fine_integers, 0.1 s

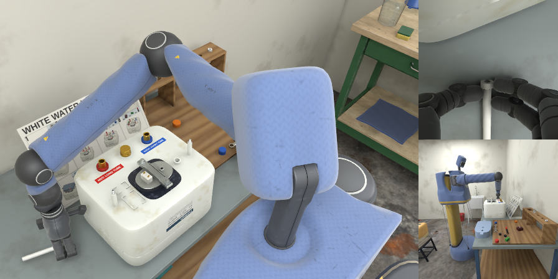R 650 97 5, -2 -2 -100, -92 39 1, 11, tips 0 -18 159, 15 16 161, -15 15 161. Base. Camera -63 298 1113, 47 -54 -70, -71 -70 7
64951,9714,508,17253,-25944,161,1133,0,-1840,15937,1517,1594,16061,-1517,1493,16055,0,0,0

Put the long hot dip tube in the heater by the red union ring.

64957,9727,479,17254,-25942,159,1143,0,-1774,15775,1517,1457,15893,-1517,1252,16039,3,-3,-3
